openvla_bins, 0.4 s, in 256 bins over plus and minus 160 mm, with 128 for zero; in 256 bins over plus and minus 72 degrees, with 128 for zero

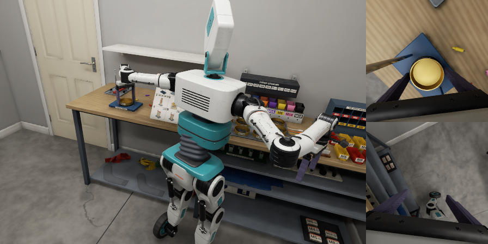R 558 228 1026, -7 88 46, -75 25 -61, 128. L -444 -163 1769, -7 88 46, 75 -26 61, 116. Base. Camera 750, 7 -88 -46

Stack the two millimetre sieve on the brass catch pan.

128 128 128 128 128 128 255 129 117 122 128 128 128 233 128 128 128
